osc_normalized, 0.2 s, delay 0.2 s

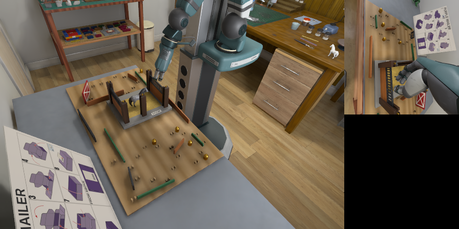R 49 -394 161, -41 5 -91, 55 -78 -29, 13, tips 14 33 124, 23 61 125, 6 61 126. Base. Camera 669 -788 653, -56 43 -70, 56 82 6

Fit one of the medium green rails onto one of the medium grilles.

[0.034, 0.010, 0.035, 0.138, 0.114, 0.373, 0.73, 0.000, 0.000, 0.000, 0.000, 0.000, 0.000, 0.000, 0.000, 0.000, 0.000, 0.000, 0.000]
